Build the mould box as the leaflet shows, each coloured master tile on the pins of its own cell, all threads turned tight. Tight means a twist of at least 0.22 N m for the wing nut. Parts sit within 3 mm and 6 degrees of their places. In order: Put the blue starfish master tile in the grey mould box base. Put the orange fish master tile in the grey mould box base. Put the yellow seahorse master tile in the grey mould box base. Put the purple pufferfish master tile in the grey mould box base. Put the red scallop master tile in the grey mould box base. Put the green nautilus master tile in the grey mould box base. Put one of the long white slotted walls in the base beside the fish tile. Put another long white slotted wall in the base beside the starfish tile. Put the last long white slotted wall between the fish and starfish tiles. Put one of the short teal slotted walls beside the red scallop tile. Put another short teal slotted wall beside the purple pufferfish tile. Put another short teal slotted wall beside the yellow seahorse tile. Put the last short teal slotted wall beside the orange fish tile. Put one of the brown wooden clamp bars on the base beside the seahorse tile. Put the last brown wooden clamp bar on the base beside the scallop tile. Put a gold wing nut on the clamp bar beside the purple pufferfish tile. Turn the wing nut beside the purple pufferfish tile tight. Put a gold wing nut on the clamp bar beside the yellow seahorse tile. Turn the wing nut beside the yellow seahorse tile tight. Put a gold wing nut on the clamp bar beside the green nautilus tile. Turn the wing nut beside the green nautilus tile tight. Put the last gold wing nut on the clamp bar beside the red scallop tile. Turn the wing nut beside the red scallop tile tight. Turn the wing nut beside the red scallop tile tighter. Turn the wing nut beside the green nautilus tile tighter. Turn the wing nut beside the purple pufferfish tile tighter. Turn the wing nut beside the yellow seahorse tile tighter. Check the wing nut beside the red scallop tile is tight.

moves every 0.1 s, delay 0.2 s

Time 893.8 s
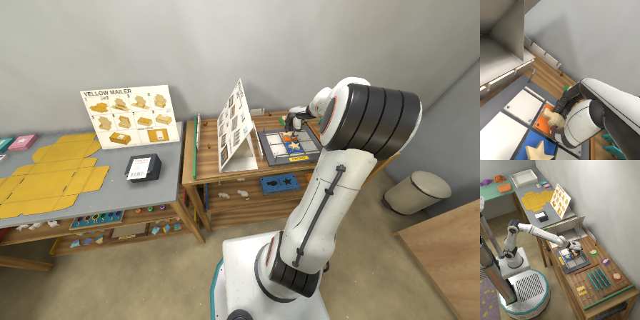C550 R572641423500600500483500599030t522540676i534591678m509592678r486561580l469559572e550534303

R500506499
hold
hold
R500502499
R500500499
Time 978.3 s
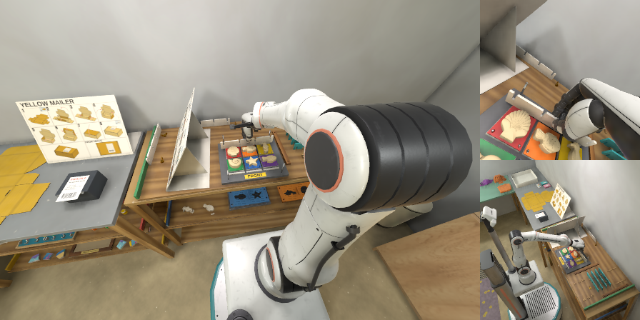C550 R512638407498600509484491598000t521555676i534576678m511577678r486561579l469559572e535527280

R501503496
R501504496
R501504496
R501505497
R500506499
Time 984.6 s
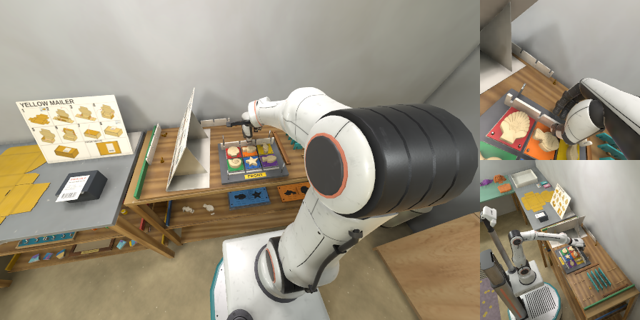C550 R512635406501600507489494599019t521545677i534586678m509586678r486557593l470555585e535527279

hold
hold
hold
Rt500498501i500503501m500499500
Rt500486503i499519504m499490492
Rt499465504i496538504m498475466
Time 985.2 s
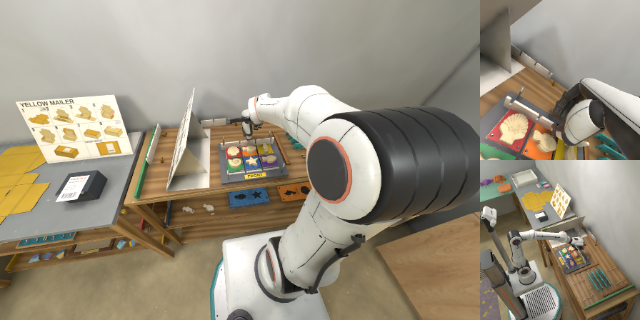C550 R512633406501600506489494599018t521546676i534586678m509586678r486557593l470555585e535527278

Rt500454501i492549499m499477443
Rt501457496i494540495m501491445
Rt501473494i492521494m501500471
Rm501500491
Rm500501496
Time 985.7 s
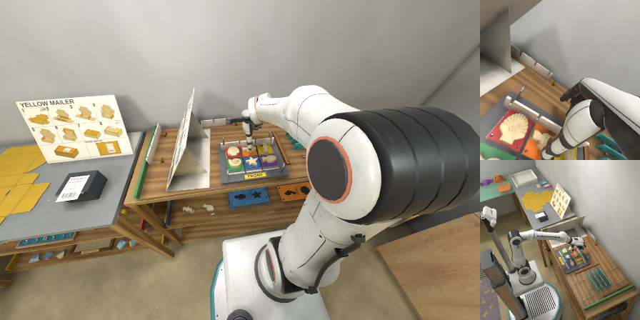C550 R512633406501600506489494599088t521492677i526644678m508561612r486557593l470555585e535527278

Rt500498500
Ri500506498
R500499500t500511502i500499500
R498498503500500502500t500517502i500493500
R495497505500499504500t500515501i500492500
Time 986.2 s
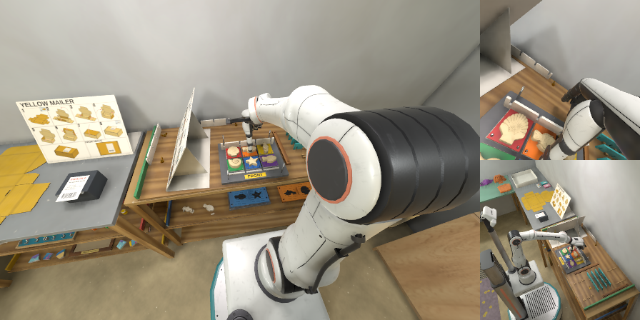C550 R512633406501600506489494599097t521484675i522643678m508562606r486557593l470555585e535527278

R493496508500499506500t500511500i500493499
R492495510501499507500t500511499i500492499
R489494512501498508500t500511500i500490500
R487494514500498510500t500511500i500489500
R486492516500498511500t500511500i500489500
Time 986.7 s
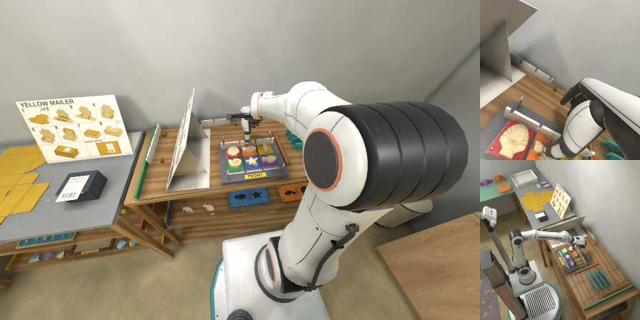C550 R509631410493600506488493599068t522506677i522629678m508562606r486557593l470555585e535527281

R485492517501498511500t500509500i500489500
R484492516501498511500t500509500i500489500
R484493516501498511500t500509500i500488500
R485494516502498511500t500509500i500487500
R485495516502498510500t500509500i500487500
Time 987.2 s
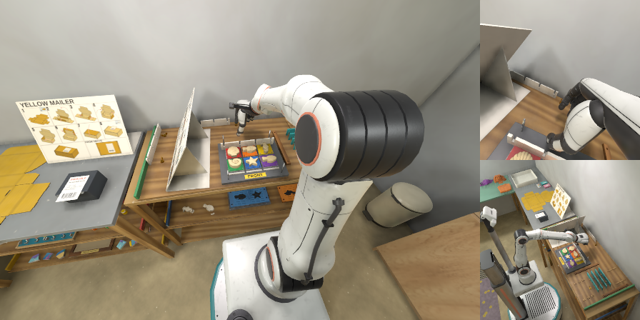C550 R498627420472596505485490598040t522524677i522609678m508562606r486557593l470555585e535529289

R485496515502499508500t500510500i500487500
R485496514502499507500t500510500i500487500
R484497513502499507500t500511500
R485498513502499506500t500511500i500493500
R485499512503500505500t500503499i501493498m500500499
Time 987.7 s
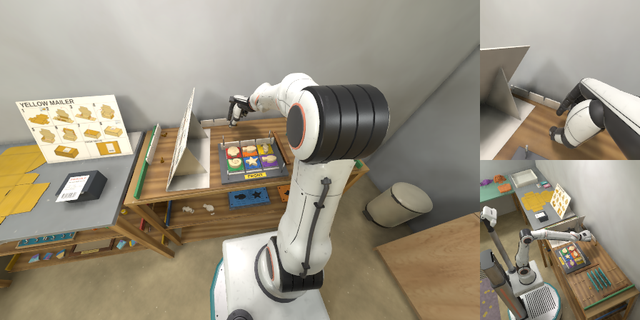C550 R489625429458591506484486598014t522540677i522588679m508562606r486557593l470555585e534531298

R485500511503500504500t499500500i500498500
R486501510503500503500t500503500
R486500510504500503500t501510497i501491497m500500498r500500499l500501498
R486501509504500502500t500501500i500500499m500500499l500500499
R487501509504500501500t499499501i499503501m500500501r500500501l500500501
